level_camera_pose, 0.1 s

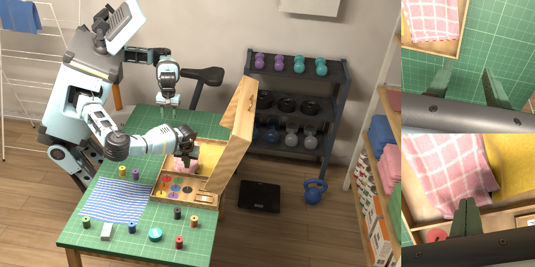R -8 1226 1492, 4 98 20, 98 -1 -17, 0. L -111 1116 1738, 1 100 1, -98 1 17, 46. Base. Camera 1280, 3 57 82, 100 -4 0
R498806623504598520598499483000 L472779684501600501402501517046 B500500500

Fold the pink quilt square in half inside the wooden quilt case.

R498805624502599510598499483005
